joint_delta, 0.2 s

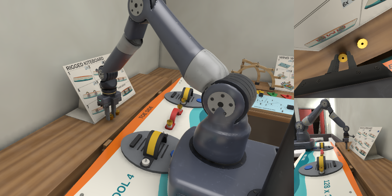R joints 16 58 77 0 45 -3, 553 -137 26, 0 0 -100, -23 -97 0, 26. Torso joints 594. Base. Camera 83 482 477, 37 -83 -42, -91 -42 3

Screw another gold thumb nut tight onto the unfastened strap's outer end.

R473458556498485411474
